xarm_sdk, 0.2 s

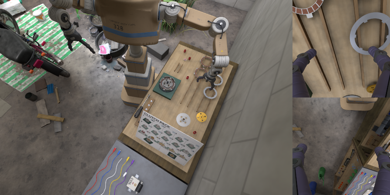R 340 -227 1274, 0 0 -100, 0 100 0, 126, tips 0 -74 146, 0 74 147. L 255 619 929, -1 -1 -100, 49 87 -1, 100, tips 0 60 146, 0 -56 147. Base. Camera 861 304 1961, -37 -11 -92, -19 98 -4
right.set_servo_cartesian([339.7, -227.1, 1274.0, 180.0, 0.0, 180.0])
right.set_gripper_position(850)
right.move_thumb(0.0, -74.4, 146.1)
right.move_index(0.0, 73.6, 146.7)
left.set_servo_cartesian([255.3, 619.4, 928.6, -179.2, -0.3, 150.8])
left.set_gripper_position(674)
left.move_thumb(0.0, 60.4, 146.4)
left.move_index(0.0, -56.3, 146.5)
base.move(0.0, 0.0, 0.0)

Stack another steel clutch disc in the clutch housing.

right.set_servo_cartesian([339.7, -227.0, 1274.1, 180.0, -0.1, 180.0])
left.set_servo_cartesian([271.9, 662.4, 913.5, -179.8, -0.3, 148.8])
left.set_gripper_position(580)
left.move_thumb(0.0, 55.4, 148.4)
left.move_index(0.0, -40.2, 147.5)
